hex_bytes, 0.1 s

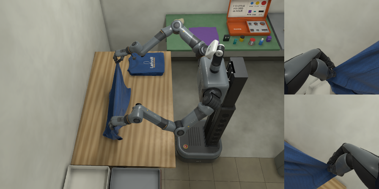R -276 1426 1358, -39 92 -1, -92 -39 -1, 0, tips 15 37 124, 24 51 125, 6 50 126, -13 47 121. L -264 1441 773, -39 92 0, 92 39 1, 0, tips 16 -37 125, 24 -54 125, 6 -52 127, -13 -48 121. Base. Camera 1758, -4 81 58, 100 5 0

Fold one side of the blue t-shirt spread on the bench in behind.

7FC89A7767BD8007FDFFF8008008008008008008008008008008008008087557A08428007FFFFF800800800800800800800800800800800800800800800
